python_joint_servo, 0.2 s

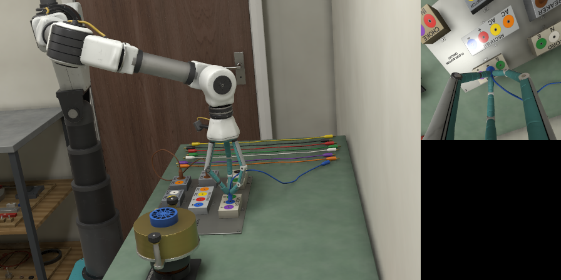R joints 96 73 -117 91 91 -68 -5, 507 -564 63, 0 0 -100, 93 37 0, 4, tips 0 -7 199, 8 6 199, -7 4 198. Torso joints 461. Base. Camera 516 -1955 664, -3 95 -31, 99 0 -11
arm.servo_j([1.672, 1.275, -2.049, 1.587, 1.588, -1.186, -0.081])
arm.gripper.move(0.004)
arm.move_thumb(0.000, -0.007, 0.199)
arm.move_index(0.008, 0.006, 0.199)
arm.move_middle(-0.007, 0.004, 0.198)
torso.move(0.461)
base.move(0.000, 0.000, 0.000)

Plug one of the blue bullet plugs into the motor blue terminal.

arm.servo_j([1.648, 1.267, -2.055, 1.572, 1.590, -1.164, -0.086])
arm.gripper.move(0.005)
arm.move_thumb(0.000, 0.006, 0.194)
arm.move_index(-0.010, -0.005, 0.191)
arm.move_middle(0.010, -0.004, 0.191)
